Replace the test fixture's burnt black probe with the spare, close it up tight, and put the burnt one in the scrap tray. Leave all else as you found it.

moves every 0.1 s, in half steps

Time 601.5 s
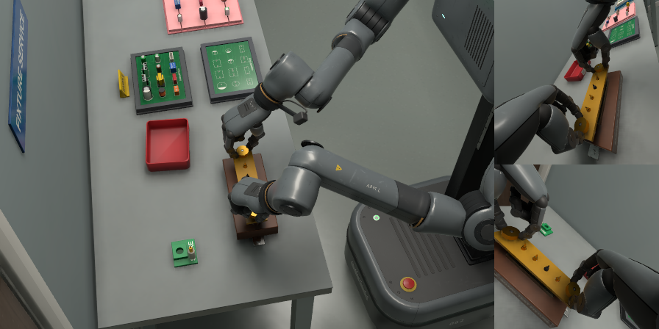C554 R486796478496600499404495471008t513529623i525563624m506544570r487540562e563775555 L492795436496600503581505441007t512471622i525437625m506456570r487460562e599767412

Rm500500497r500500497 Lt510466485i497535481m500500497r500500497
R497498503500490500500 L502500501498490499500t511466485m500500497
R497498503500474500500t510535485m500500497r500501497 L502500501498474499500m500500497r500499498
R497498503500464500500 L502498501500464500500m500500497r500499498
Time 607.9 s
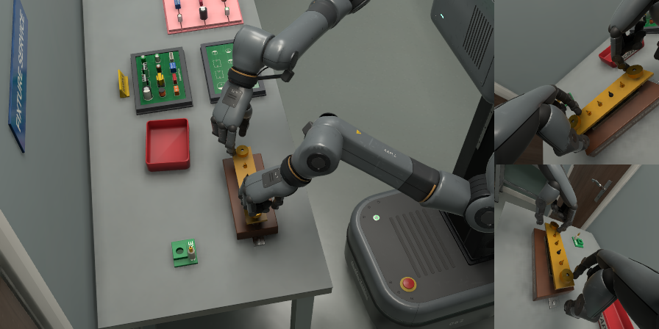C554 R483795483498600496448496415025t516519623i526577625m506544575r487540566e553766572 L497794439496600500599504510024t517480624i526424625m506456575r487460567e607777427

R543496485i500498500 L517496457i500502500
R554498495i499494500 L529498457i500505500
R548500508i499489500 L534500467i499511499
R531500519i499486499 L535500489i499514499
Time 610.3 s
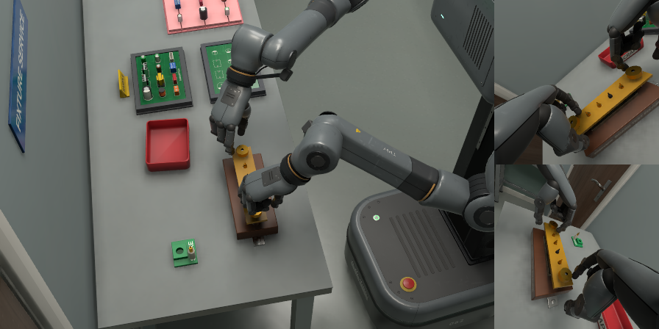C554 R482795484498600496448496415025t516519623i526578625m506544575r487540566e552765573 L496794440496600500599504510024t517480624i526424625m506456575r487460567e607777428

Ri500498500 Li500502500
R502498501i500496500 Li500503500
Ri500496500
R508500494 L502502488
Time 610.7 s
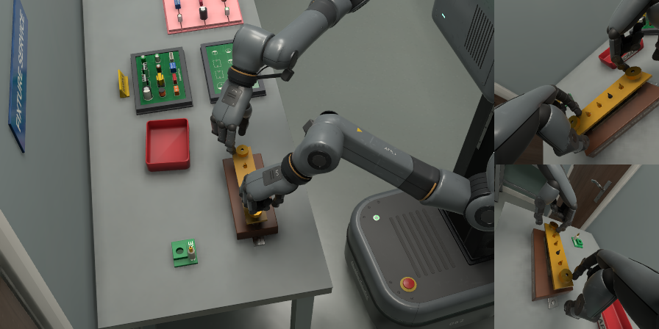C554 R482794484498600496448495415023t516519623i526574625m506544575r487540566e552765572 L497793440496600500599504510023t517480624i526426625m506456575r487460567e607777428

R527498488 L508500469
R544498488 L519498458
R560500493 L531498453i500504499
R555500506i499488499 L539498465i499510499
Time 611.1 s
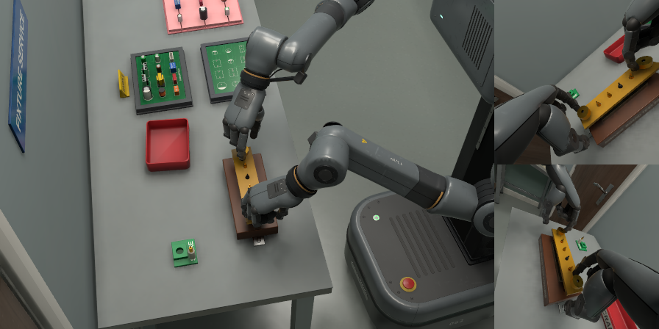C554 R491794481498600496448495415027t516519623i527582626m506544575r487540566e556768573 L500793432496600500599504511027t517480624i527418626m506456575r487460567e610777425

R535498520i499485498 L538498488i499515499
R504498527i499489498 L522496516i499511499
R475502523i500499500 L501498534i500502500
R457502515i500503501 L482504540i500498500
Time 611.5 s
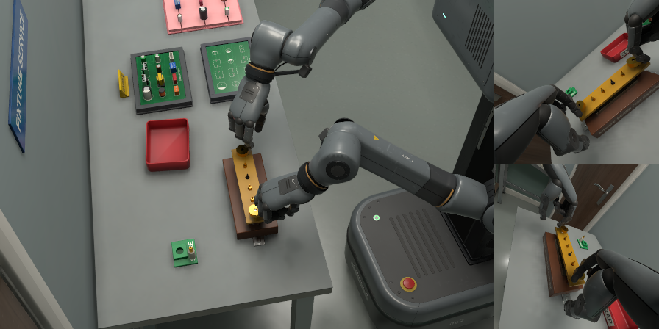C554 R491794486498600496448495415019t516519623i525566623m506544575r487540566e558768577 L504793436495600499599505510019t517480624i525433624m506456575r487460567e614778425

R448500503 L472502539i500496500
R454502493i501510502 L469502530i501492501
R469504481i501513502 L465502511i501489502
R494504475i501514502 L477502488i501491501
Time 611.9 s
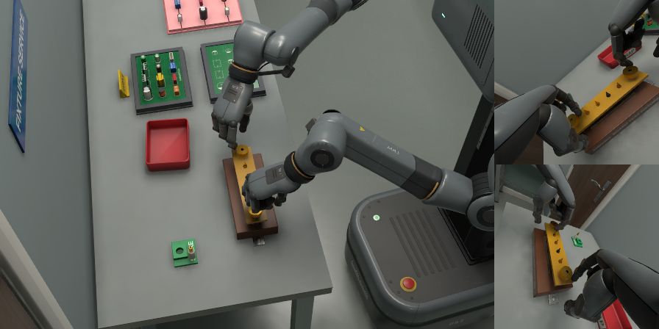C554 R483794486498600496448495415021t516519623i526570624m506544575r487540566e553765574 L498793441496600499599504510022t517480624i526427625m506456575r487460567e608777428

R524502474i501509501 L498500468i500498500
R546498484i500501500 L518496460i500502500
R554498495i500496500 L530498455
R548498508i499490499 L537500466i499512499
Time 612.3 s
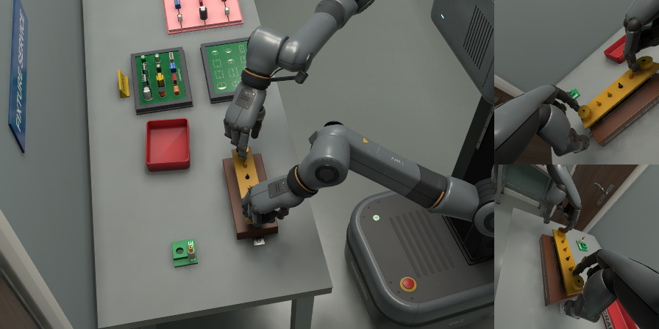C554 R490794482498600496448495415028t516519623i527584625m506544575r487540566e556767573 L499793433495600500599505510028t517480624i527416626m506456575r487460567e610777425

R531500519i499488499 L535502489i499515499
R502500524i499491499 L520498515i499509499
R475502523i500497500 L502500532i500501500
R457502515i500501500 L484502541i500497500
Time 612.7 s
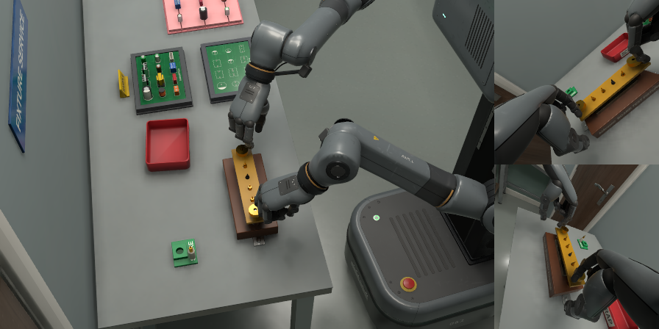C554 R492794486498600496448495415021t516519623i525569624m506544575r487540566e558767577 L504793434495600500599505510020t517480624i526431624m506456575r487460567e614778425

R447500505 L471502541
R454502493i501510502 L467502529i501493501
R469504479i501512502 L466502507i501491502
R486504478i501510502 L480502497
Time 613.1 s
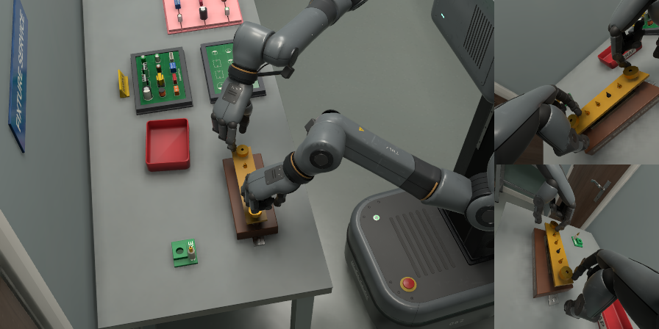C554 R482794485498600496448496415024t516519623i526575625m506544575r487540566e553765574 L497793440496600500599504510023t517480624i526426625m506456575r487460567e608777428

Ri500502500 L494500498i500499500
Ri500498500 Li500502500
Ri500497499
Ri500498500 Li500501500
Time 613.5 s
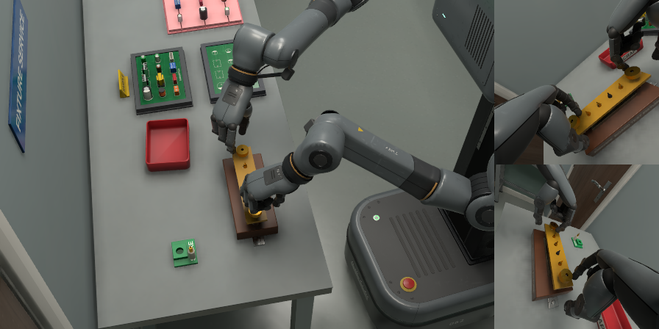C554 R482794484498600496448495415023t516519623i526574625m506544575r487540566e552765573 L497793441496600500599504510022t517480624i526427625m506456575r487460567e607777428

hold
Ri500499500 L501500498
L501500498
hold
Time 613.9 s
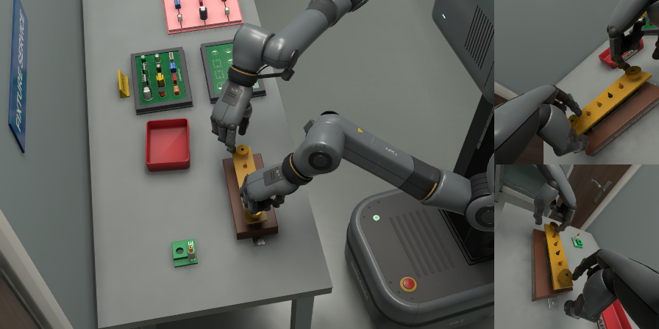C554 R482794484498600496448495415023t516519623i526573625m506544575r487540566e552765573 L497793440496600500599504510022t517480624i526427625m506456575r487460567e607777428

hold
hold
hold
R505500485500516500500t501503500i500497500 L490500492500516500500t500496500i500504500
R508498469500532500500t501504500i500495500 L480498485500530500500t500494500i500506500
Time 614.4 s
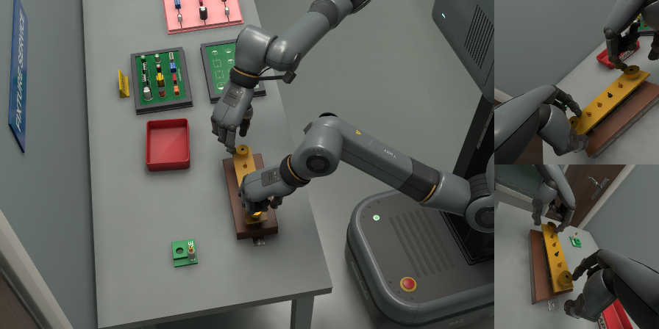C554 R483794482498600496441496419021t517520623i526572625m506544575r487540566e553766572 L496793439496600500600504502019t517478624i526429625m506456575r487460567e606776427

R514498467500536500500t500504500 L482498479500536500500i500506500
R517498474502534501500t500504500i500502500 L487498481502536501500t500495500i500506500
R513498487499522502500 L495498490502522501500t500495500i500506500
R505498498499508502500t500503500i500503500 Lt500495500i500501500
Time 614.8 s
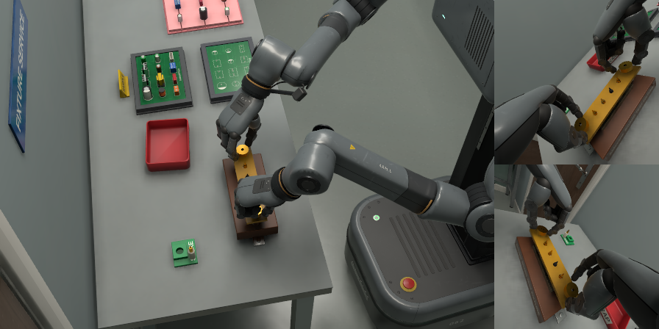C554 R485794478497600497427496432017t517524623i526571625m506544575r487540566e556770566 L493793436496600501598504483012t517474624i525433626m506456575r487460567e603773420

Rt500503500 Lt500495499i499507498
R500500500t500503500 Lt501486495i498517494m500500497r500500498
Rt500503500 L501500498500500500500t503477492i498526490r500500497
R501500498500498500500t500499500i500499500 L500500500500498500500t504475491i498526489m500500497r500500497
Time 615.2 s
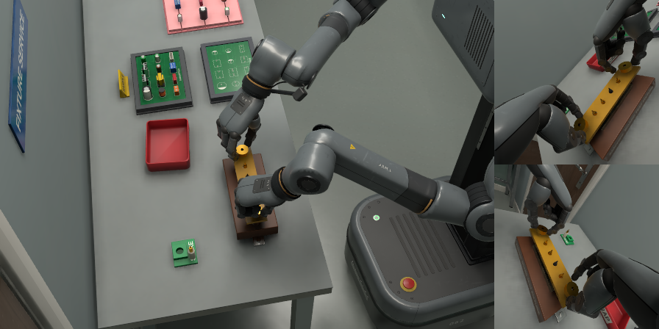C554 R486794478497600497427495432015t517526623i526572625m506544575r487540566e556770566 L493793436496600501598504483009t515471623i525435625m506456572r487460564e604773420

R500498500500484500500t501506499i500493499m500500499r500500499 L502498501500484500500t505475491i498527489m500500497r500500497
R500498500500470500500t502515496i499484496m500500497r500500497 L503498499500470500500m500500497r500500497
R498496499500462500500t502523492i498478492 L503496499498462499500m500500497r500500497
R499496497501460498500t502523492i498480493m500500497r500500497 L503494499498460499500m500500497r500500497
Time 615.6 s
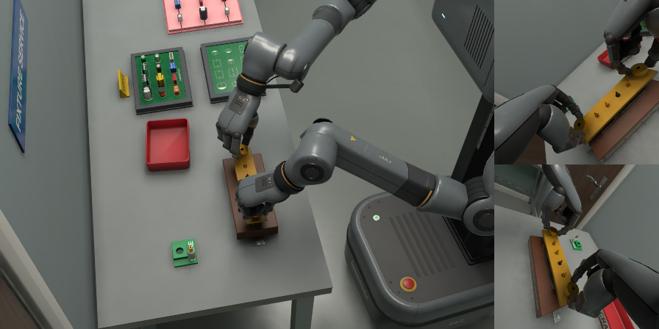C554 R485793478497600497444496418008t515530622i525566624m506544572r487540564e553767568 L494792437496600500600504505008t514470623i525435625m506456568r487460561e604775424

R499494497501462498500t504523492i498479492m500500497r500500497 L503494499500462500500
R500494500500464500500i498480493m500500497r500500497 L503494499500464500500t507476492m500500497r500499497
R500498500498478499500t505523492i499482493m500500497r500500497 L501496498498478499500
Rm500500497r500500497
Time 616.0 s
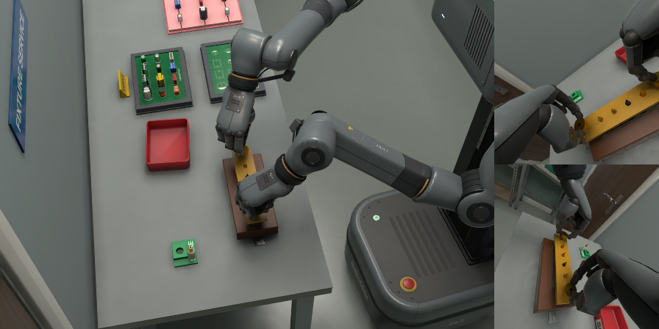C554 R485792477498600495462495408000t516536621i525561623m506544568r487540560e549763570 L494791436496600499597504526009t515471623i525435625m506456565r487459558e603776430

L502498501500500500500i498527488m500499498r500499499
Rt504518493m500500497r500501498
hold
hold
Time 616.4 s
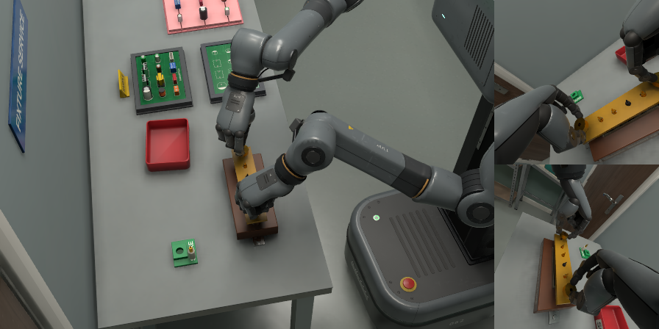C554 R485792477498600495461495408000t515536621i525561623m506544565r487541557e549763570 L494791436496600499597504526009t515471623i525435625m506455563r487458557e603776430

R503492499m500501498r500501499 L502490501
R500484500 L503480499
R496474505500502500500 L508472490500502500500
R491472514502508501500 L516470478500504500500t508475491r500499500
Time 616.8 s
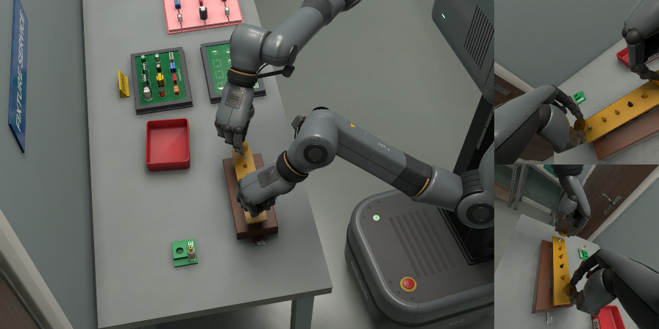C554 R485788478498600496460495408000t515536621i525561623m506545563r487542557e548762570 L495787435496600499597504525009t515471623i525436625m506455563r487458557e602776429

R474478533500516500500 L534478457500506500500
R459490553500524500500 L551492437500508500500
R455508559500528500500 L556504428500510500500
R459524552500528500500 L553514431500510500500
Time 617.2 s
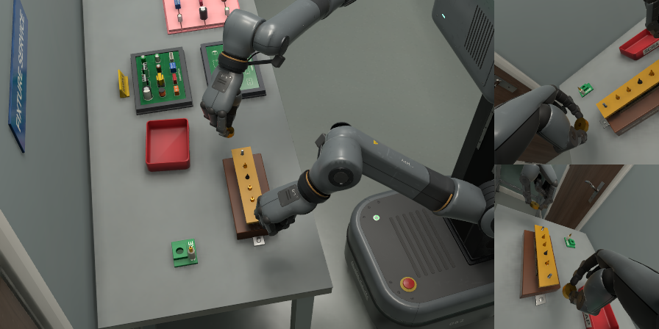C554 R477787487498600496447495415000t515536621i525561623m506545563r487542557e549762574 L504786423495600499598505520010t517472623i525436625m506455563r486457557e611777423

R473550537500530500500 L541538447500510500500
R484570522500530500500 L527564465500510500500
R493580508502524501500 L514582484501508498500
R497574501501518503500 L506584496500506500500
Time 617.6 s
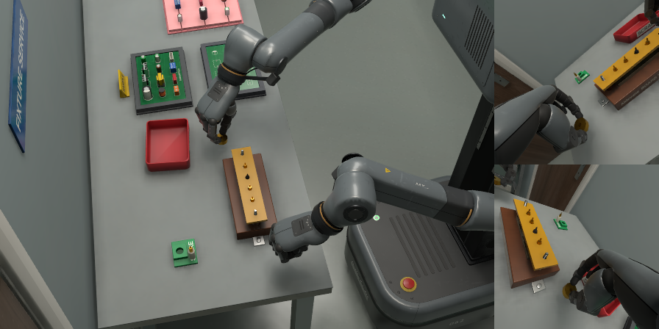C554 R473803493497600497429496429000t515536621i525561623m506545563r487542557e554766574 L510800415496600500599504512010t517472623i525436625m506455563r486457557e622777421

R501556498499510502500 L502566501500504500500
R502534501 L500542500
R502518501 L499524502
R502514501 L501516503
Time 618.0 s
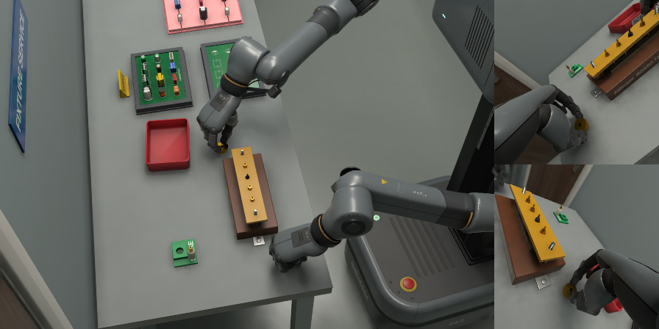C554 R473809493496600497427495432000t515536621i525561623m506545563r487542557e557769572 L510809415496600500599504511010t517472623i525436625m506455563r486457557e624778422

hold
hold
R500514500 L496500499
hold
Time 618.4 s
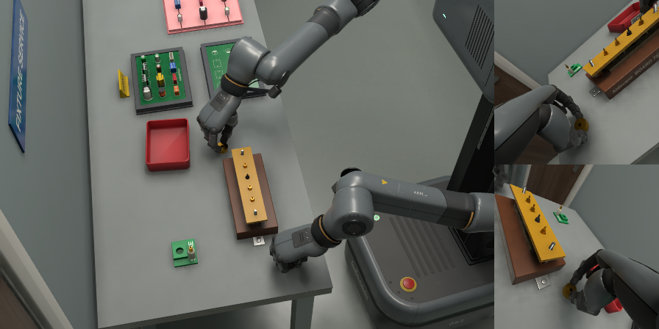C554 R473809493496600497427495432000t515536621i525561623m506545563r487542557e557769572 L511810415496600500599504511010t517472623i525436625m506455563r486457557e624778423

hold
hold
hold
L496502499
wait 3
R502514501501498498500t504514495i499486495m500500501r500501501 Lt503487497i499514496
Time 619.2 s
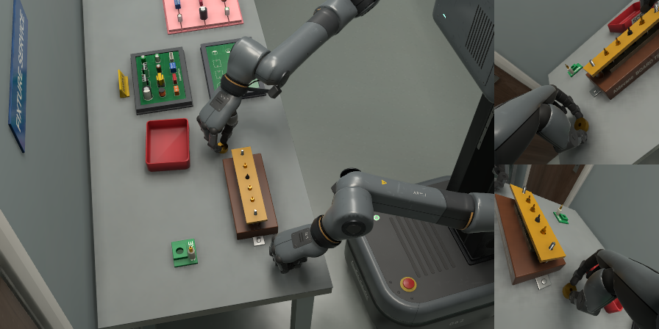C554 R473809493496600497427495432000t515536621i525561623m506545563r487542557e557769572 L510810415496600500599504511010t517472623i525436625m506455563r486457557e624778422

R500512500t503501499i500498499m500499505r500499504 L497500501500498500500t501500500i500501500
R500510500t502485502i501511502m500499509r500497507 L497500501500500500500t500501500i500499500
R502508501t501479502i501516502m500501507r500499506 L498502499t500501500i500499500
Rt501477502i502518502m500500506r500500506 Lt500501500i500498500
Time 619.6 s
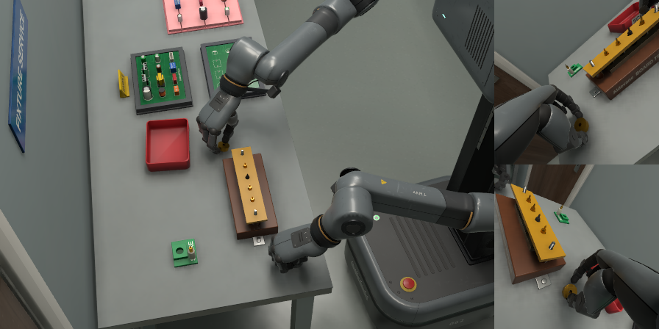C554 R473809493497600497428496431015t517526623i526570625m506544571r487540563e557769572 L510810415496600500599504511013t517474624i525433625m506455563r486457557e624778423

R500500500500502500500t501484501i501509501m500500504r500500504 Lt500502500i500498500
R500488500t500495500i500502500 L502494501t500508499i501492499m500501504r500501504
R502476501t500501500 L502490501t500510500i501490500m500500506r500502506
R500462500t500503500 L500488500i501492500m500500506r500502507
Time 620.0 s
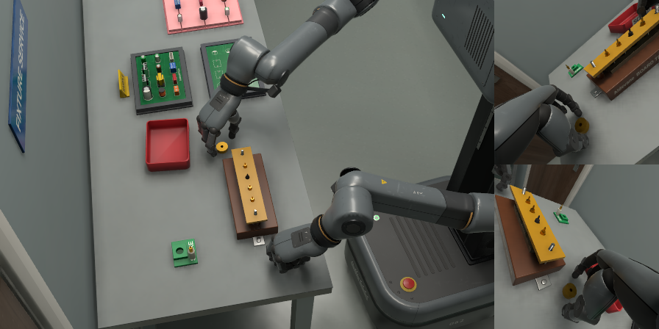C554 R473807493497600497427496432031t517513623i526578625m506544575r487540567e557768572 L510809415496600500599504511023t517481623i526426625m506456567r487459560e624778422

R500450500 L498488499i500497500m500500506r500501505
R501430498500504500500 L500484500m500501505r500500504
R501416496500510500500 L500482500m500501504r500500502
R508422484501518498500 L500476500
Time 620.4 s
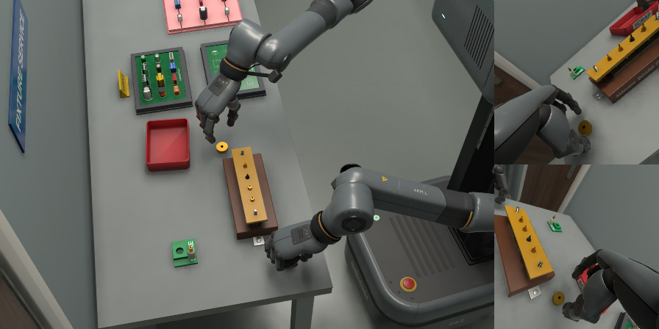C554 R473793493497600497425496434029t517515623i526577625m506544575r487540567e554766573 L510805415496600500599504511028t517485624i526423625m506456574r487459566e624778422

R515440467503524499500 L500468500m500500501
R526468443503528499500 L500460500
R533488427501530498500 L501456498
R539500418501532498500 L501452498
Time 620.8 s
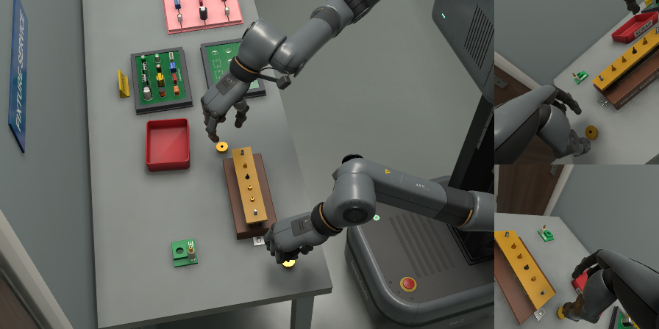C554 R477785484498600498415497448029t517515624i526577625m506544575r487540567e552767562 L510798415496600500599505511028t517485624i526423625m506456575r487460566e622777420

R539504416503534499500 L500454500
R539506416503534499500 L497460501
R539506418500530500500e483486437 L498466499
R531506433500526500500e472476459 L500474500
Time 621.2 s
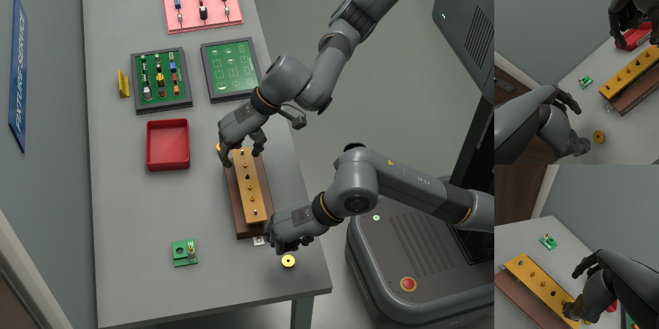C554 R486786466500600500404500471029t517515624i526577625m506544575r487540567e551767546 L510789415496600500599504511028t517485624i526423625m506456575r487460566e619776419

R522504455500520500500e474476470 L500480500
R512502477500510500500e487486483 L499490502
hold
hold
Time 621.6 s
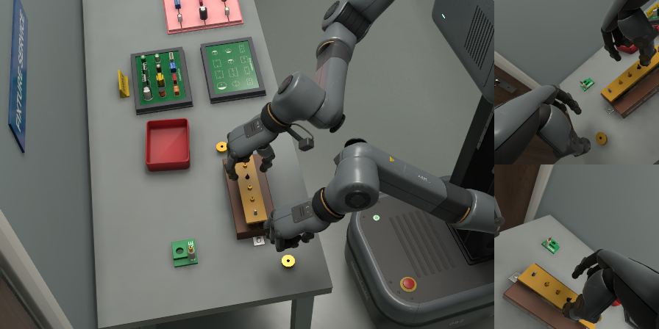C554 R490787457499600500402499482029t517515624i526577625m506544575r487540567e547764542 L510786415496600500599504511028t517485624i526423625m506456575r487460566e618776418

hold
hold
hold
L502500501
hold
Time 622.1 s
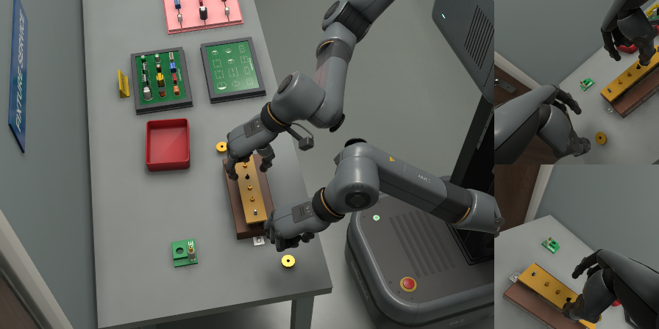C554 R490787457500600500402500482029t517515624i526577625m506544575r487540567e547764543 L510786415496600500599504511028t517485624i526423625m506456575r487460566e618776418

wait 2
Ri500501500
Rt499494501i501508501m500501511
Rt499484501i502516501m500512532
Rt500477499i502523499m500542545
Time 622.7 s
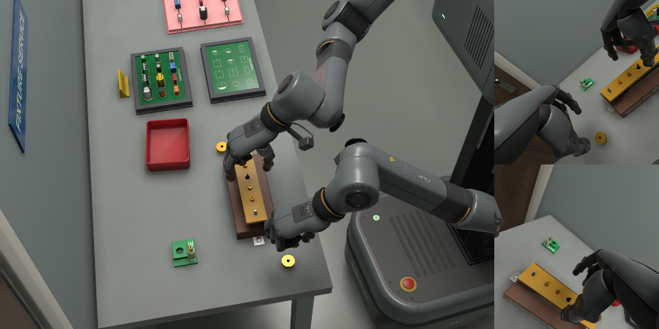C554 R490787457500600500402500482049t516504625i527590626m506549599r487540567e547764543 L510786415496600500599504511028t517485624i526423625m506456575r487460566e618776418

Rt501479497i502520497m500555535
Rm500547515
Rm500527502
hold
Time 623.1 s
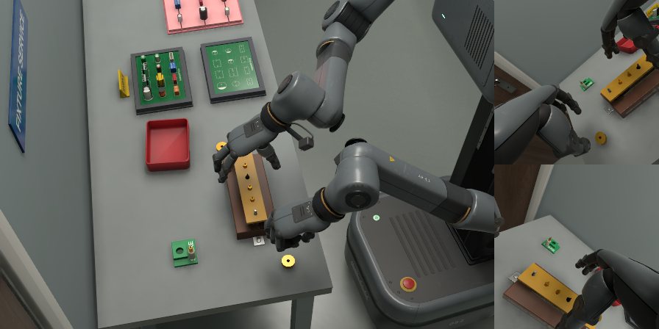C554 R490787457500600500402500482096t517488622i529606623m506603625r487540567e547764543 L510786415496600500599504511028t517485624i526423625m506456575r487460566e618776418

Rm500504500
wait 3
Lt500501500i500498500m500500501
Lt500507501i501490502m500498514
Lt500517501i502481501m500482537
Lt500523498i502476498m500459545
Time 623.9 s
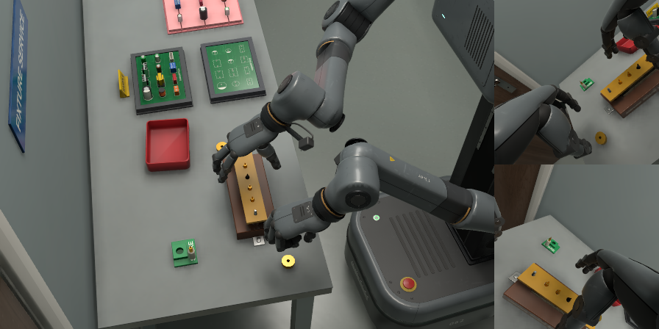C554 R490787457500600500402500482096t517487622i529606623m506607625r487540567e547764543 L510786415496600500599504511043t516493625i527412627m506454593r487460566e618776418

Lt501520497i502482497m500447532
Lm500457511
Lm500474502
Lm500488500
